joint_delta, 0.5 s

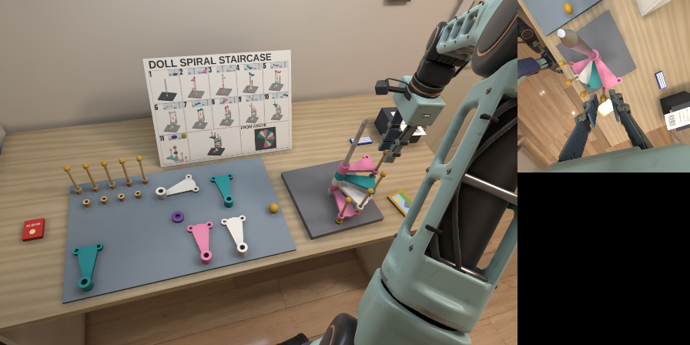R joints 56 39 6 84 -5 58 66, 377 -447 208, 0 0 -100, 91 -41 0, 28. Torso joints 366. Base. Camera 62 152 770, 52 -37 -77, -47 -88 10

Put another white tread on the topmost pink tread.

R497470499479506551493500 B500500500
